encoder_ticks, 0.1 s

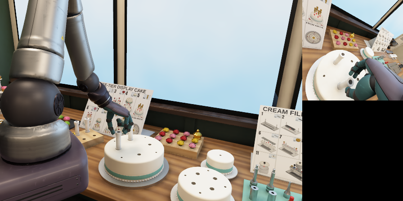R joints -53 29 -6 126 -80 30 137, 386 221 978, 0 1 -100, 97 -26 0, 31, tips 15 24 124, 24 70 125, 6 70 125, -10 39 63, -22 39 58. Torso joints 784. Base. Camera -14 -501 1343, 59 76 -28, 80 -60 4
1443,2382,1980,3487,1137,2387,3609,31,15,24,124,24,70,125,6,70,125,-10,39,63,-22,39,58,784,0,0,2048

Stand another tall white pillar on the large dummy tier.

1438,2378,2014,3443,1225,2428,3531,36,15,21,124,24,72,125,6,72,125,-10,39,64,-21,39,59,784,0,0,2048
